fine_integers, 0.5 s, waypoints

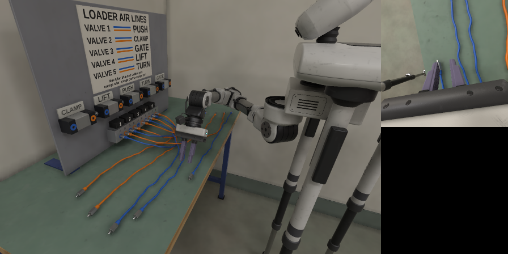R 529 201 77, -2 50 -87, 100 1 -1, 22. Base. Camera 276 750 503, 36 -82 -44, -91 -41 2
52929,20130,7732,-19158,-19339,-4968,2240,0,0,0

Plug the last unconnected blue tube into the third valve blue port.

52950,20113,7768,-19173,-19326,-4969,2240,-2702,-846,0
